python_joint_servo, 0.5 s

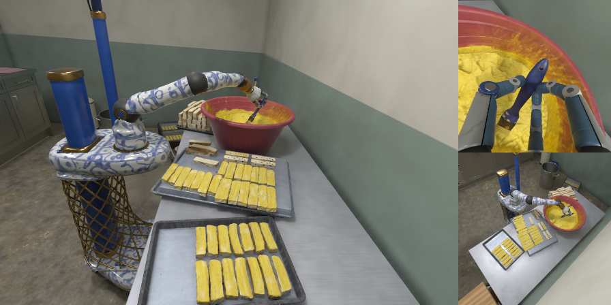R joints 7 63 71 69 91 -35 -44, 740 369 1118, 67 47 -58, 52 -85 -10, 16, tips 0 -26 147, 7 8 142, -7 9 142. Torso joints 584. Base. Camera 455 -985 1489, 7 88 -47, 100 -4 7
arm.servo_j([0.114, 1.108, 1.238, 1.211, 1.581, -0.609, -0.771])
arm.gripper.move(0.016)
arm.move_thumb(0.000, -0.026, 0.147)
arm.move_index(0.007, 0.008, 0.142)
arm.move_middle(-0.007, 0.009, 0.142)
torso.move(0.584)
base.move(0.000, 0.000, 0.000)

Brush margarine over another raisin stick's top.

arm.servo_j([0.419, 0.926, 1.440, 1.384, 1.817, -0.818, -0.853])
arm.gripper.move(0.001)
arm.move_thumb(0.000, 0.010, 0.125)
arm.move_index(0.007, -0.013, 0.135)
arm.move_middle(-0.007, -0.013, 0.135)
